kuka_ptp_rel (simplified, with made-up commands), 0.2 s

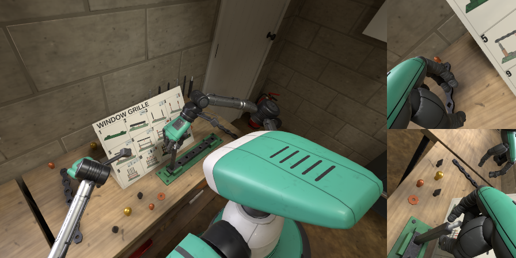R joints 105 52 -74 114 114 -70 -26, 437 -53 175, 1 3 -100, 2 100 3, 12, tips 16 27 124, 15 67 126, 7 42 70, -10 40 63, -21 37 59. L joints 104 71 -75 123 69 -79 52, 524 233 153, 1 -1 -100, -100 1 -1, 40, tips 15 -20 124, 24 -74 126, 6 -74 126, -10 -40 66, -21 -39 60. Torso joints 156. Base. Camera 98 321 815, 41 -57 -71, -71 -69 15

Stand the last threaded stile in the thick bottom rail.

R: PTP_REL {A1 0.07, A2 -0.07, A3 0.05, A4 -0.11, A5 0.05, A6 -0.09, A7 0.00}
R: GRIP(13.2)
R: SET_thumb({thumb_x -1.1, thumb_y -0.5, thumb_z 1.0})
R: SET_ring({ring_x 0.1, ring_y 0.2, ring_z 1.2})
L: GRIP(39.4)
